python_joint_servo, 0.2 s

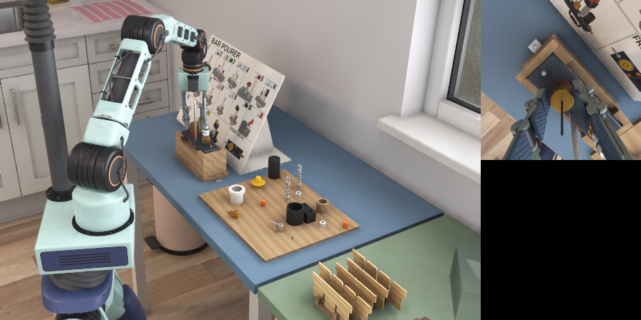R joints -62 43 3 72 -2 66 -20, 291 544 131, -1 1 -100, 100 -9 -1, 35. Torso joints 410. Base. Camera 188 -1323 1001, 12 87 -48, 99 -13 1
arm.servo_j([-1.089, 0.744, 0.050, 1.250, -0.028, 1.144, -0.341])
arm.gripper.move(0.035)
torso.move(0.410)
base.move(0.000, 0.000, 0.000)

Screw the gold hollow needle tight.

arm.servo_j([-1.027, 0.741, 0.162, 1.264, -0.116, 1.136, -0.763])
arm.gripper.move(0.044)
